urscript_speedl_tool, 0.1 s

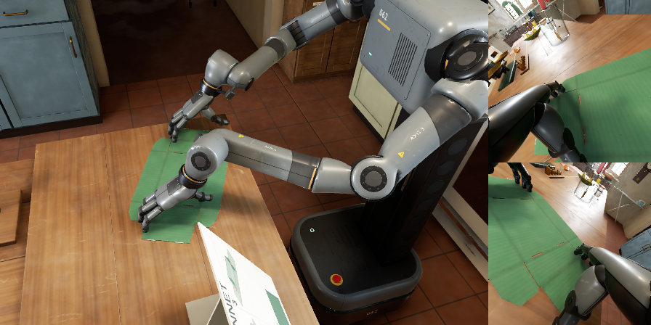R -109 788 936, 16 99 -3, -95 15 -28, 96, tips 17 -37 106, 32 130 106, 6 133 107, -20 131 104. L -143 788 633, 12 99 12, 95 -15 28, 96, tips 17 37 106, 32 -129 106, 6 -134 106, -21 -131 104. Base. Camera 799, 2 70 72, 100 -3 0

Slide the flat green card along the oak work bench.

speedl(in_tool([0.000, -0.053, 0.012, 0.00, 0.00, 0.00]), a=5) # right
rq_move(0) # right
set_thumb([0.000, 0.000, 0.000]) # right
set_index([0.000, 0.000, 0.000]) # right
set_middle([0.000, -0.016, 0.004]) # right
set_ring([0.000, 0.000, 0.000]) # right
speedl(in_tool([-0.033, 0.153, 0.023, 0.00, 0.00, 0.00]), a=5) # left
rq_move(0) # left
set_thumb([0.000, 0.000, 0.000]) # left
set_index([0.000, 0.000, 0.000]) # left
set_middle([0.000, 0.010, 0.001]) # left
set_ring([0.000, 0.000, 0.000]) # left
set_base([0.000, 0.000, 0.00])
